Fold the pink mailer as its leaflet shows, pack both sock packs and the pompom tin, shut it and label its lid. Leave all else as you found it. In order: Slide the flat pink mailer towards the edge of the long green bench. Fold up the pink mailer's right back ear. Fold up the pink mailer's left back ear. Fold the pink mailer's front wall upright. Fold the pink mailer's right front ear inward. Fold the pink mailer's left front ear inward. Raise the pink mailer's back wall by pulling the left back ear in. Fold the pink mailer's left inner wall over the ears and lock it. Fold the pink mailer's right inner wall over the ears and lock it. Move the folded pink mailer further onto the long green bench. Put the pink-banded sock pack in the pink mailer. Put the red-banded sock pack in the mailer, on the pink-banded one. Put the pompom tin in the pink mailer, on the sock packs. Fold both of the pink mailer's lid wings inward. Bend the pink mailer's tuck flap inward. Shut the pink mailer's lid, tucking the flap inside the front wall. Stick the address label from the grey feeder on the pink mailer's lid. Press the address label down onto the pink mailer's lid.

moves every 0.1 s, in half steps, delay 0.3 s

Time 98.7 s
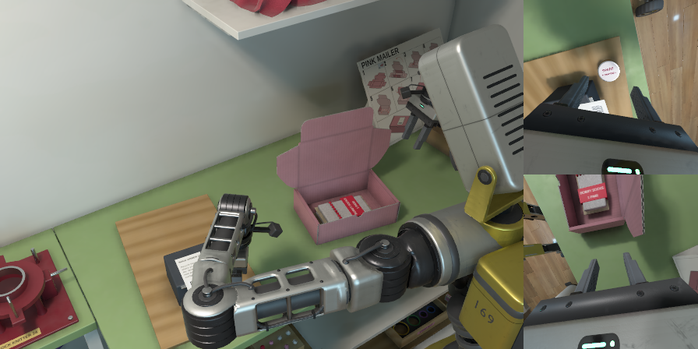C540 R602725554471595487460500592044e673676515 L485744448500600500497500400076e479679376

L500566500
L500562500
L500538500
hold
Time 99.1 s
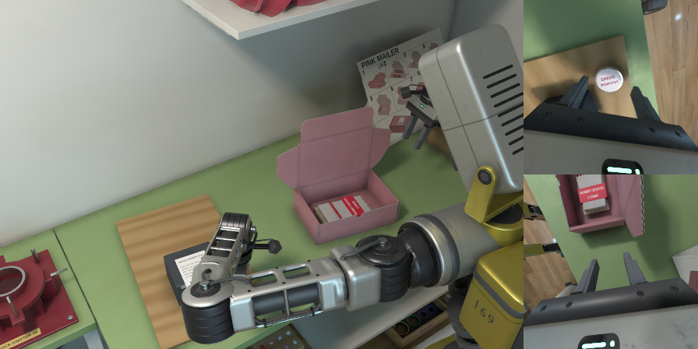C540 R602725554471595488460500592044e673676515 L485757448500600500497500400076e478681379

hold
L500500500500500500460
L500500500500500500460
L500500500500500500460
